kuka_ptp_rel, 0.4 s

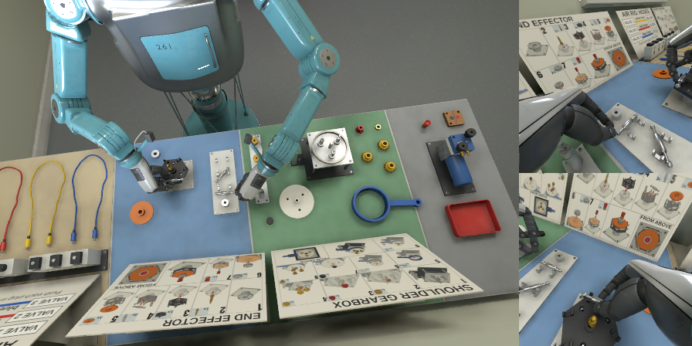R joints 39 30 -37 111 38 -83 64, 490 -113 887, -17 44 -88, 96 -12 -24, 1, tips 15 35 125, 16 58 126, 7 45 62. L joints 59 35 -60 82 80 -48 14, 555 94 873, -23 -44 -87, -89 45 0, 0, tips 15 -40 124, 17 -51 125, 6 -44 68. Torso joints 301. Base. Camera 817 157 1734, -33 1 -94, 17 98 -5

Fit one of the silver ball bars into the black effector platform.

R: PTP_REL {A1 1.72, A2 -0.20, A3 0.37, A4 0.31, A5 0.83, A6 -2.29, A7 0.42}
R: GRIP(5.4)
R: SET_thumb({thumb_x -0.7, thumb_y -3.7, thumb_z 0.7})
R: SET_index({index_x -0.1, index_y 4.4, index_z 0.8})
L: GRIP(0.1)
